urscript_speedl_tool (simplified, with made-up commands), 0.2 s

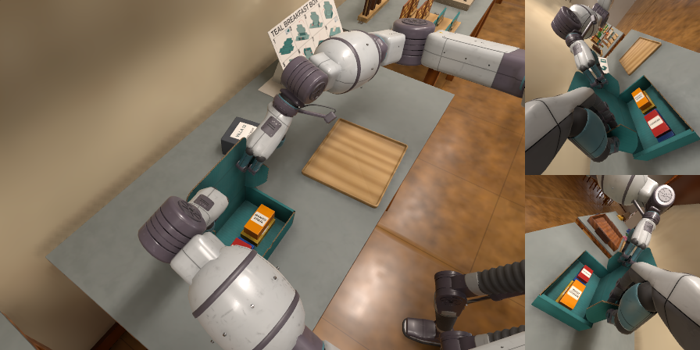R -12 738 615, -26 95 15, -60 -4 -80, 4, tips 21 47 151, 29 70 152, 6 73 152. L -130 739 431, -26 95 16, -43 3 -90, 16, tips 21 -42 151, 30 -75 152, 6 -82 153. Base. Camera 942, 1 79 62, 100 -1 0

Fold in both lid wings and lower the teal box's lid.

right: speedl(in_tool([0.019, 0.019, -0.002, 0.02, -0.02, 0.12]), a=5)
right: rq_move(255)
right: set_thumb([0.009, 0.059, -0.022])
right: set_index([0.000, -0.040, -0.016])
right: set_middle([0.000, -0.021, -0.006])
left: speedl(in_tool([0.016, -0.019, -0.008, -0.01, -0.06, -0.11]), a=5)
left: rq_move(254)
left: set_thumb([0.000, -0.019, -0.002])
left: set_index([0.000, 0.016, 0.002])
left: set_middle([0.002, 0.017, 0.001])
set_base([0.000, 0.000, 0.00])
